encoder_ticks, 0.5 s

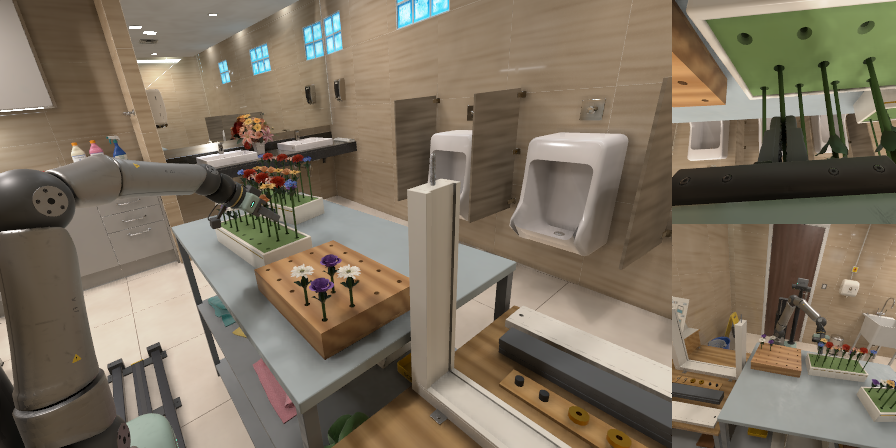R joints -73 10 -36 96 -34 40 57, 540 315 271, 75 4 -66, -6 100 -1, 5. Torso joints 255. Base. Camera 195 -524 566, 52 78 -35, 81 -58 -10
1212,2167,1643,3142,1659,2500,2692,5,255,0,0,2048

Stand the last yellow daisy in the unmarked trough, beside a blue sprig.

1206,2184,1634,3203,1621,2434,2760,0,255,0,0,2048
